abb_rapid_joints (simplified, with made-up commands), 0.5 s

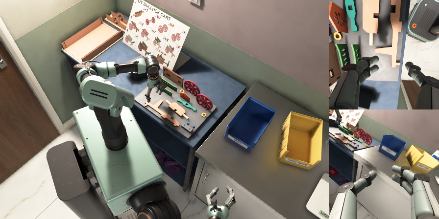R joints -35 30 121 93 -30 -11, 400 -174 177, 69 66 -29, 71 -56 42, 34, tips 0 -26 145, 12 25 146, -12 25 146. L joints -13 59 104 59 -81 33, 389 463 115, 5 -4 -100, -93 -36 -4, 60, tips 0 57 145, 12 -20 147, -12 -20 147. Torso joints 829. Base. Camera 4 -401 1367, 25 50 -83, 89 -45 0
T_ROB_R: MoveAbsJ [-35.1,29.5,120.8,92.8,-29.6,-11.3], v10, fine, tool0;
T_ROB_R: g_MoveTo 33.6;
T_ROB_R: Set_thumb [0.0,-25.8,145.4];
T_ROB_R: Set_index [11.5,24.9,146.5];
T_ROB_R: Set_middle [-11.5,24.9,146.5];
T_ROB_L: MoveAbsJ [-12.6,59.4,104.4,58.8,-81.4,33.1], v10, fine, tool0;
T_ROB_L: g_MoveTo 60.0;
T_ROB_L: Set_thumb [0.0,57.2,145.4];
T_ROB_L: Set_index [11.5,-19.9,146.8];
T_ROB_L: Set_middle [-11.5,-19.9,146.8];
Set_torso [829.2];
Set_base [0.0,0.0,0.0];

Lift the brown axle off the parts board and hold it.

T_ROB_R: g_MoveTo 33.5;
T_ROB_R: Set_thumb [0.0,-26.1,145.5];
T_ROB_R: Set_index [11.5,24.6,146.5];
T_ROB_R: Set_middle [-11.5,24.6,146.5];
T_ROB_L: MoveAbsJ [-10.3,54.5,104.2,54.6,-83.6,10.3], v40, fine, tool0;
T_ROB_L: g_MoveTo 59.7;
T_ROB_L: Set_thumb [0.0,57.2,145.2];
T_ROB_L: Set_index [11.5,-19.5,146.7];
T_ROB_L: Set_middle [-11.5,-19.5,146.7];
Set_base [-0.2,0.0,0.0];
